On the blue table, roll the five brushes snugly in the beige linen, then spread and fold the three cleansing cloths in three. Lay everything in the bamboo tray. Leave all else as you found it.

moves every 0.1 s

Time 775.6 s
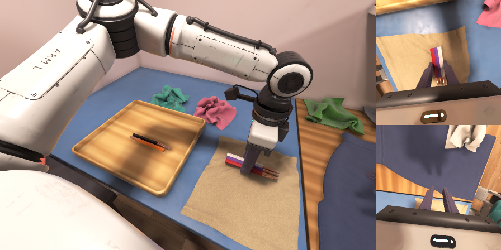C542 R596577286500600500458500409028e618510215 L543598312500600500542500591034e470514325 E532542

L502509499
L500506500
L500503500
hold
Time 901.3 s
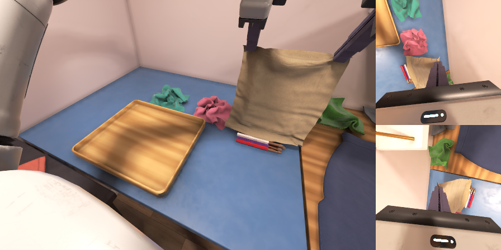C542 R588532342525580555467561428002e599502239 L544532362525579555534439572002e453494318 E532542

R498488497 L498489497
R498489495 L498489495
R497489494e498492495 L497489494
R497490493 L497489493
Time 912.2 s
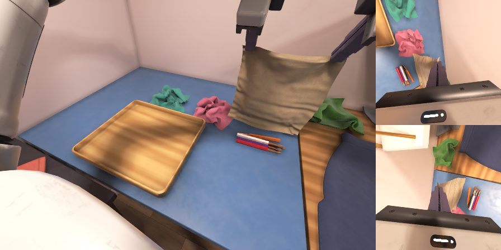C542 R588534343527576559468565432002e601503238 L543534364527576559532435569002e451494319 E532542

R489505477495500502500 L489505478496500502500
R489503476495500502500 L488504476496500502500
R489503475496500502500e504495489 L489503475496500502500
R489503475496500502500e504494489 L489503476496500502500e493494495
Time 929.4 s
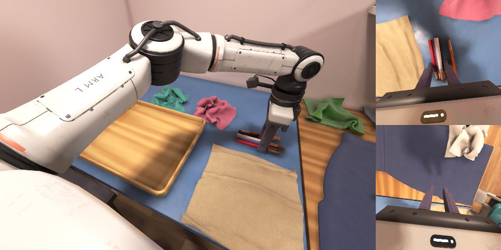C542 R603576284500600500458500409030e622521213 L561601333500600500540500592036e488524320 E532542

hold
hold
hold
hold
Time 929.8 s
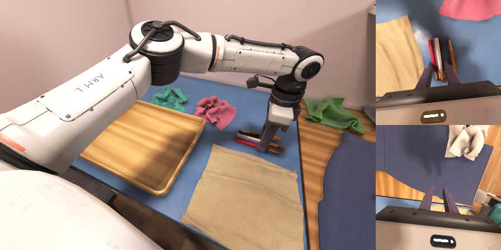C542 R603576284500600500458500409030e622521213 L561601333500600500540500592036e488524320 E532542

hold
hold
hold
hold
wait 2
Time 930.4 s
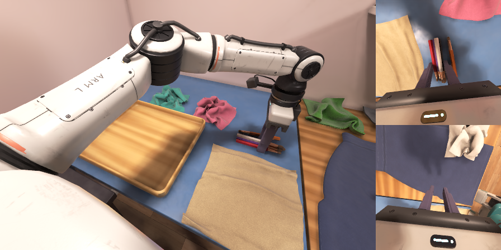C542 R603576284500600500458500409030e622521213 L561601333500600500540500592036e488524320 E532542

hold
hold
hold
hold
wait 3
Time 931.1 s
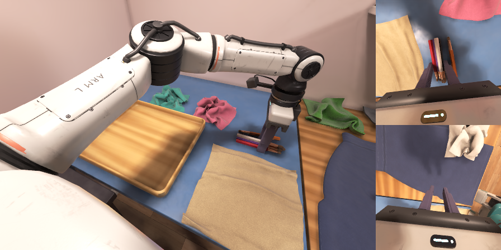C542 R603576284500600500458500409030e622521213 L561601333500600500540500592036e488524320 E532542

hold
hold
L500500500500500500497
hold
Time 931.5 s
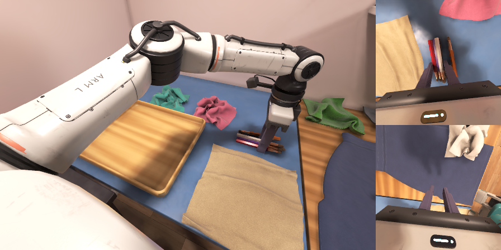C542 R603576284500600500458500409030e622521213 L561601333500600500540500592035e488524320 E532542

hold
hold
hold
hold
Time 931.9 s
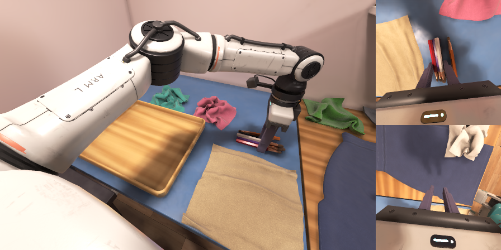C542 R603576284500600500458500409030e622521213 L561601333500600500540500592035e488524320 E532542

hold
hold
hold
hold
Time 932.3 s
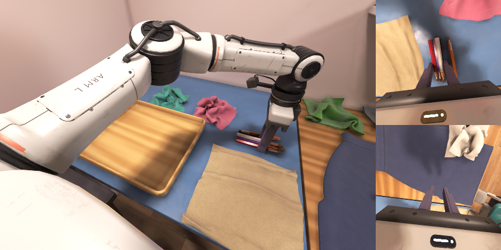C542 R603576284500600500458500409030e622521213 L561601333500600500540500592035e488524320 E532542

hold
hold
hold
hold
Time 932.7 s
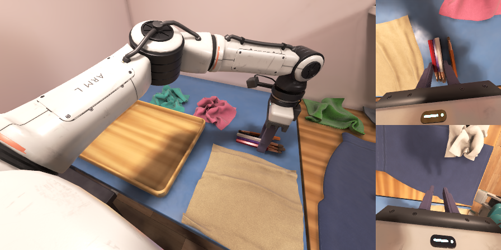C542 R603576284500600500458500409030e622521213 L561601333500600500540500592035e488524320 E532542

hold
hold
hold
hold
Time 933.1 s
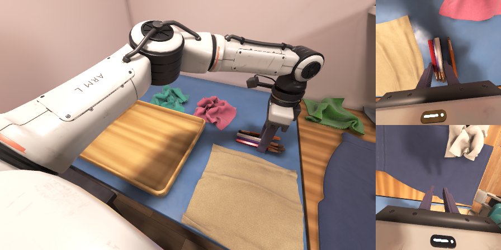C542 R603576284500600500458500409030e622521213 L561601333500600500540500592035e488524320 E532542

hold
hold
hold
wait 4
L500500501
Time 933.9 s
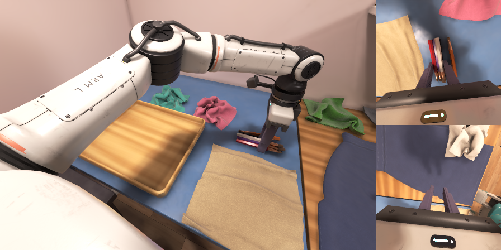C542 R603576284500600500458500409030e622521213 L561601333500600500540500592034e488524320 E532542

hold
hold
hold
hold
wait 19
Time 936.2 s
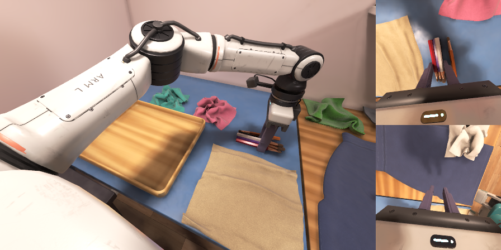C542 R603576284500600500458500409030e622521213 L561600333500600500540500592034e488524320 E532542

hold
hold
hold
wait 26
L501500500
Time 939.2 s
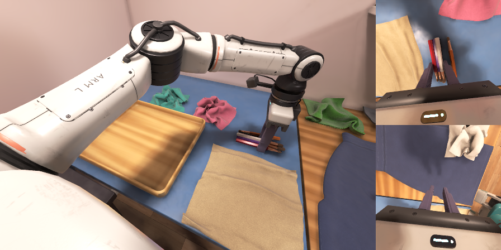C542 R603576284500600500458500409030e622521213 L561601333500600500540500592034e488524320 E532542

hold
L500500500
hold
hold
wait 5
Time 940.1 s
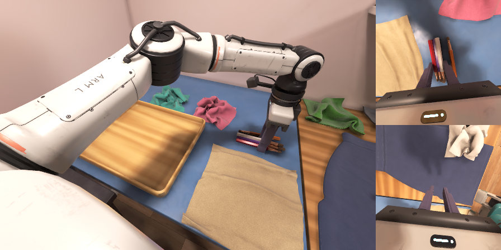C542 R603576284500600500458500409030e622521213 L561601333500600500540500592034e488524320 E532542

hold
hold
hold
hold
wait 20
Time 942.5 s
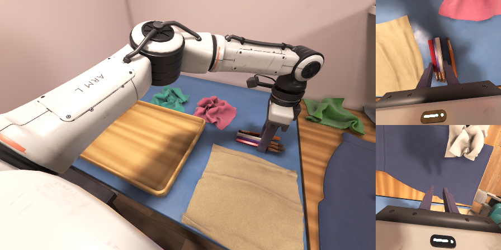C542 R603576284500600500458500409030e622521213 L561601333500600500540500592034e488524320 E532542

hold
hold
hold
hold
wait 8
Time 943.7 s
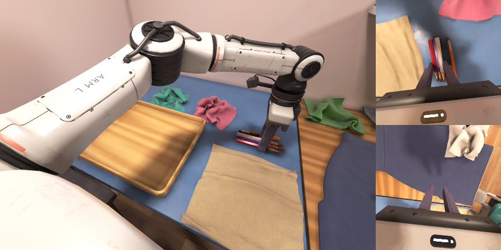C542 R603576284500600500458500409030e622521213 L561601333500600500540500592034e488524320 E532542

hold
hold
L500500500500500500497
hold
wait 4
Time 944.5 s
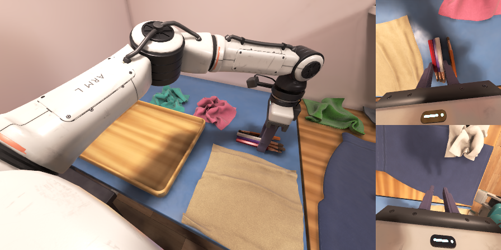C542 R603576284500600500458500409030e622521213 L561601333500600500540500592033e488524320 E532542

hold
hold
hold
hold
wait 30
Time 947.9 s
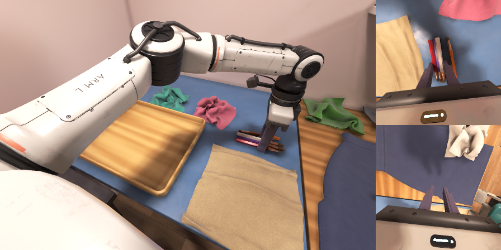C542 R603576284500600500458500409030e622521213 L561601333500600500540500592033e488524320 E532542

hold
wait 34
L500499500
L500497500
L500495499
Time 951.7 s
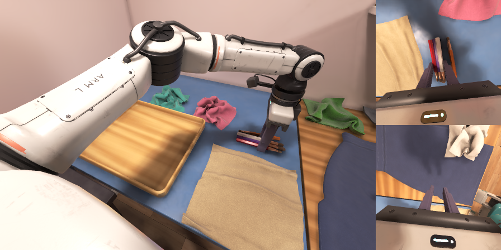C542 R603576284500600500458500409030e622521213 L561600333500600500540500592033e488524320 E532542

L499495498
L497495495
L495494491
L493494488
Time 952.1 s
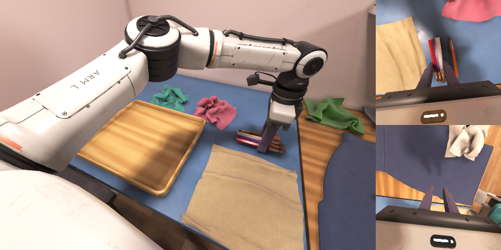C542 R603576284500600500458500409030e622521213 L560598331500600500540500592033e486522321 E532542

L492494486e491489502
L492495484500501500500
L491497483
L490499482
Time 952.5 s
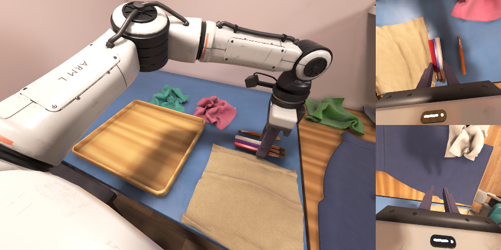C542 R603576284500600500458500409030e622521213 L556596324500600501540499591033e482518322 E532542

L490499481
L490499481
L490500480499501501500
L490501480e494493500
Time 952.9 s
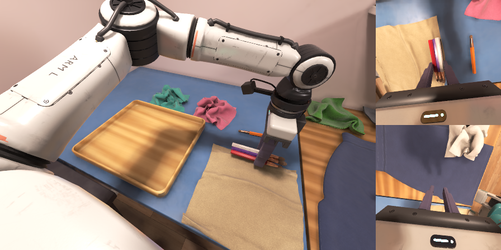C542 R603576284500600500458500409030e622521213 L552596315500600500541500591033e478516323 E532542

L490500481
L489500481
L489501480500501500500
L490501481
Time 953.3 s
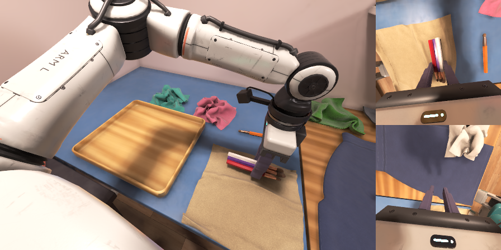C542 R603576284500600500458500409030e622521213 L547596307500600500542500591033e475513323 E532542

L491500483
L492501484
L493502486e499495498
L494503488
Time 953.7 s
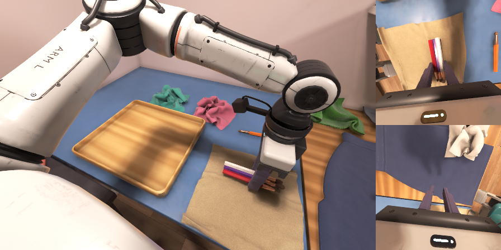C542 R603576284500600500458500409030e622521213 L544596300500600500542499591033e474512323 E532542

L494503488
L495504490
L496504492
L498505495
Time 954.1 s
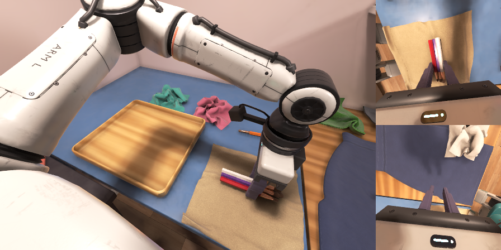C542 R603576284500600500458500409030e622521213 L541598295500600500542500591033e474511323 E532542

L499505498
L500504499
L500503500
hold
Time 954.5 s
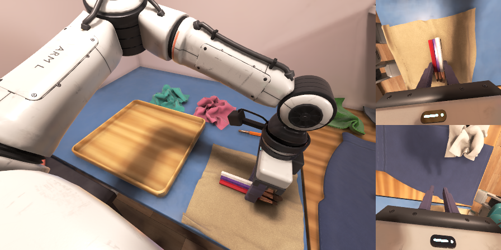C542 R603576284500600500458500409030e622521213 L541600295500600500542500591033e475512323 E532542

hold
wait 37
L500500500500500500510
hold
hold
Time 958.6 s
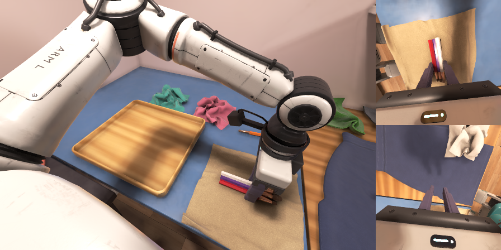C542 R603576284500600500458500409030e622521213 L541600295500600500542500591035e475512323 E532542

hold
hold
hold
hold
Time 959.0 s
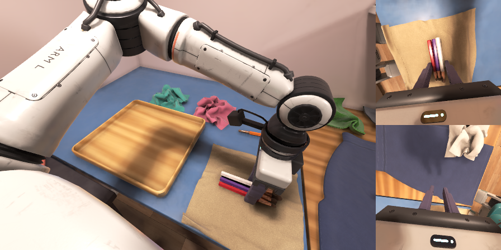C542 R603576284500600500458500409030e622521213 L541600295500600500542500591043e475512323 E532542

hold
hold
hold
L500499500
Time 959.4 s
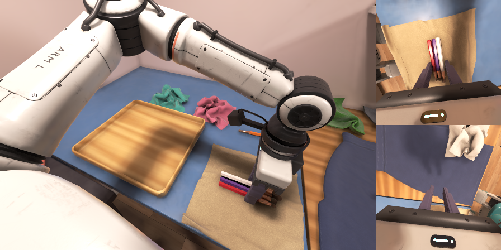C542 R603576284500600500458500409030e622521213 L541600295500600500542500591043e475512323 E532542

L500497500
L500495500
L500492500
L500489500
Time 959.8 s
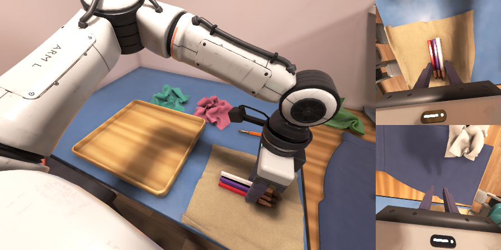C542 R603576284500600500458500409030e622521213 L541597295500600500542500591043e474511323 E532542

L500486500
L502485503
L504486507499499499496
L509488515499499498500e495497501
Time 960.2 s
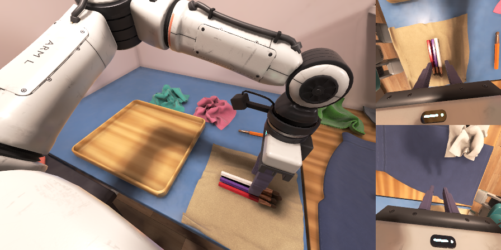C542 R603576284500600500458500409030e622521213 L543591297501600499541500591043e473509323 E532542

L513489523499498497492e496500502
L517491530498498496500e496504503
L520493535498498495494e498507504
L522495536498497495500e501508503
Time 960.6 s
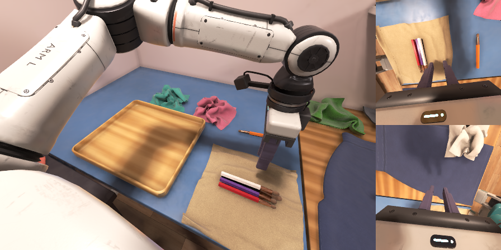C542 R603576284500600500458500409030e622521213 L551587311507600496538501592032e471511324 E532542

L523496535498497494500
L524499535499497495500
L525502534499496495500
L527506532499496495500
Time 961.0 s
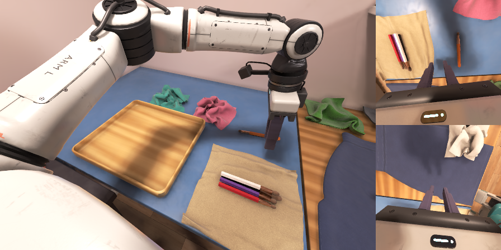C542 R603576284500600500458500409030e622521213 L561587326515599494533501594032e475517324 E532542

L528508531499497495500
L527509529500497495500e520514494
L524509526500496495500e520512493
L519507520500497496500e517510493
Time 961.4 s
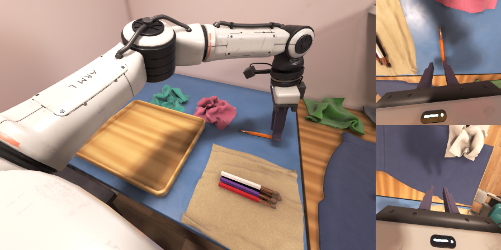C542 R603576284500600500458500409030e622520213 L572591338522597493529501596032e485524322 E532542

L513505514
L507502508501499499500
hold
hold
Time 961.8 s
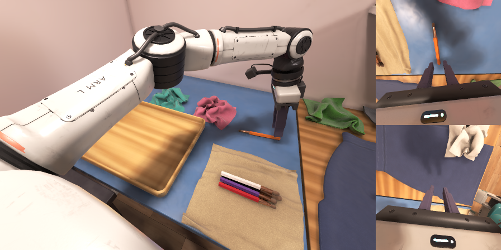C542 R603576284500600500458500409030e622521213 L575592341523597493528500596032e489526320 E532542

L500500500
hold
L500503500
L500506501500501500500
L500510501
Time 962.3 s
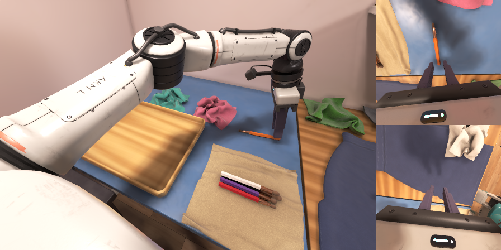C542 R603576284500600500458500409030e622521213 L575593341523597493528500596032e489527320 E532542

L501512500
L500513500500501500500
L500511500
L500508500
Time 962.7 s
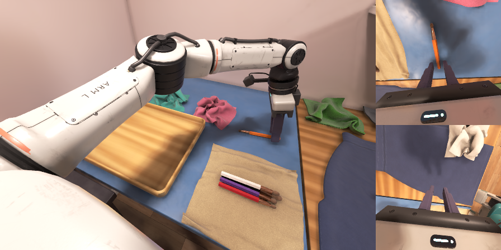C542 R603576284500600500458500409030e622521213 L575598341523597493529500596032e489530320 E532542

L500505500
hold
L500501501
hold
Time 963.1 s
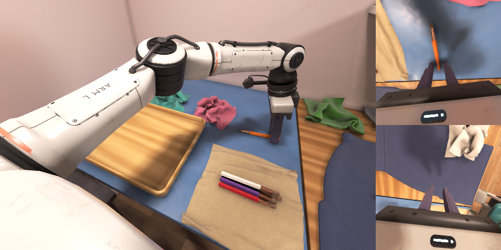C542 R603576284500600500458500409030e622521213 L575600342523597493529500596032e489530321 E532542

hold
L500500499500500500493
hold
hold
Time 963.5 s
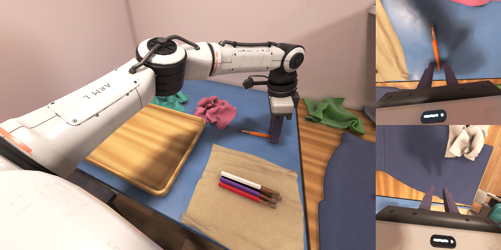C542 R603576284500600500458500409030e622521213 L575600341523597493529500596032e489530321 E532542

hold
L500500500500500500493
hold
L500500500500500500493
